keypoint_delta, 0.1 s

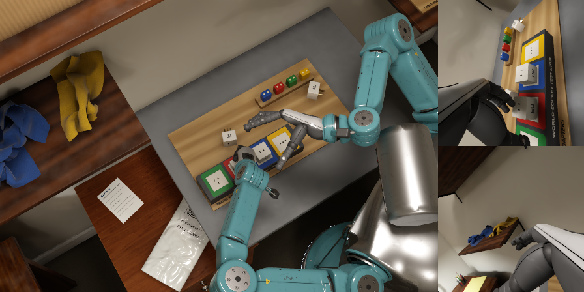R 53 1095 450, -78 30 -54, -57 -1 82, 96, tips 15 -12 123, 21 106 124, 4 106 125. L -11 1453 522, -35 94 -2, -16 -9 -98, 53, tips 15 -13 124, 22 -81 125, 4 -81 125. Base. Camera 2421, -4 92 38, 100 4 0

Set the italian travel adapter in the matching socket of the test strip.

R500500500 L499494501501500494502500504t500503500i499498500m500497500 B500500500
